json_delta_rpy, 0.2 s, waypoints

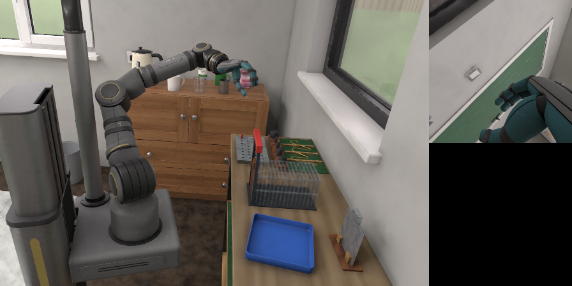R 392 89 369, 29 -67 -69, 26 -64 72, 40, tips 13 13 104, 18 66 105, 4 66 105. Base. Camera 64 -753 621, 24 87 -43, 97 -24 6

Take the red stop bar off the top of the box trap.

{"arm": {"position": {"x": 9.8, "y": 7.4, "z": -19.1}, "rotation": {"roll": 2.1, "pitch": 10.8, "yaw": 5.7}, "thumb": {"thumb_x": 0.1, "thumb_y": -0.3, "thumb_z": 0.0}, "index": {"index_x": 0.0, "index_y": -0.4, "index_z": 0.0}, "middle": {"middle_x": 0.0, "middle_y": -0.1, "middle_z": 0.0}}}
